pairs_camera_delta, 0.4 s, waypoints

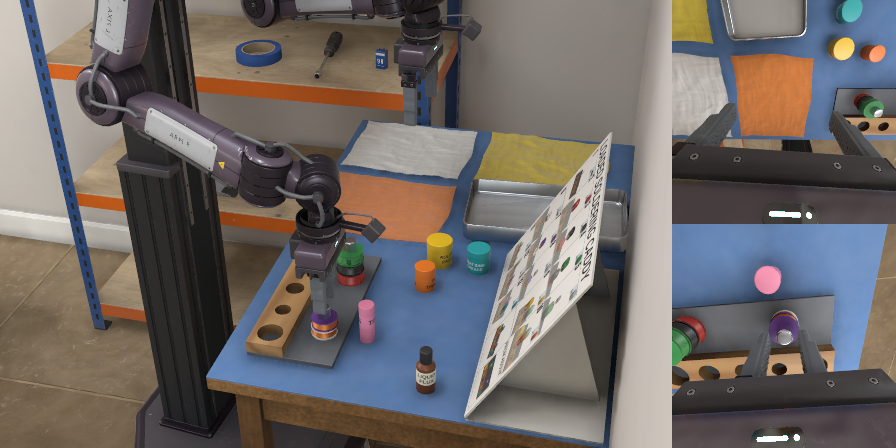R -19 116 1490, 4 84 54, -29 53 -80, 32. L 149 -211 1679, 4 84 54, -37 51 -78, 110. Base. Camera 1755, -4 -84 -54

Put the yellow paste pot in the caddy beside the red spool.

R: position x=+31 y=-33 z=+4 rotation rx=+0.1 ry=+0.0 rz=+0.0 grip=+6 | L: position x=+0 y=+0 z=+0 | base forward=+0 left=+0 turn_left=+0.0
